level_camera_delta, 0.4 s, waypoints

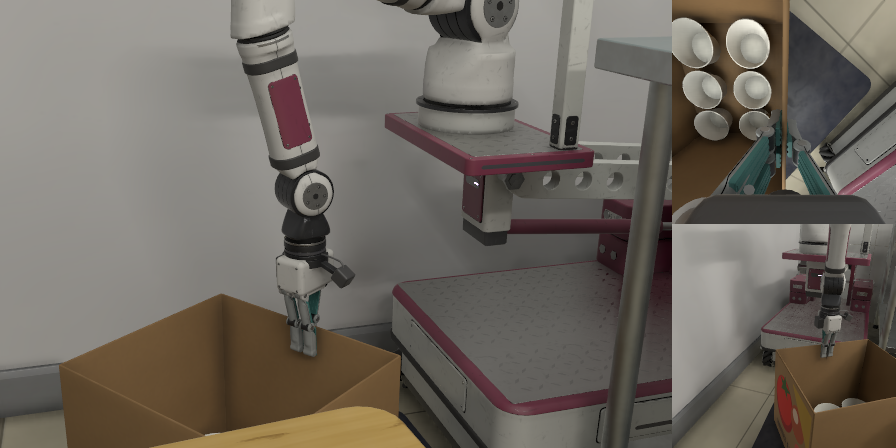R -38 585 1158, 2 100 -1, 60 -1 80, 4. Camera 909, 0 32 95, 100 -1 0

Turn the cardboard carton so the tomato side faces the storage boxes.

R458501523500465501496
